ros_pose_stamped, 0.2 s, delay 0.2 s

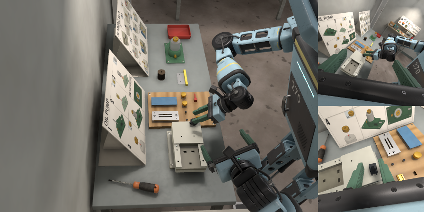R 442 -95 122, 75 -11 -65, -15 -99 0, 35. L 434 236 405, 16 -93 -32, -93 -25 27, 110. Base. Camera 667 791 1193, -5 -66 -75, -100 5 3
right_pose: {position: {x: 0.4419, y: -0.0948, z: 0.1216}, orientation: {x: 0.905, y: -0.066, z: 0.419, w: 0.031}}
right_gripper: {position: 0.0350}
left_pose: {position: {x: 0.4344, y: 0.2360, z: 0.4052}, orientation: {x: 0.690, y: -0.429, z: 0.385, w: 0.438}}
left_gripper: {position: 0.1100}
base: {forward: 0.0000, left: 0.0000, turn_left: 0.000}

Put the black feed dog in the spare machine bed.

right_pose: {position: {x: 0.4408, y: -0.0965, z: 0.0904}, orientation: {x: 0.904, y: -0.073, z: 0.419, w: 0.039}}
left_pose: {position: {x: 0.4344, y: 0.2360, z: 0.4053}, orientation: {x: 0.690, y: -0.429, z: 0.385, w: 0.438}}
base: {forward: 0.0000, left: -0.0001, turn_left: 0.000}
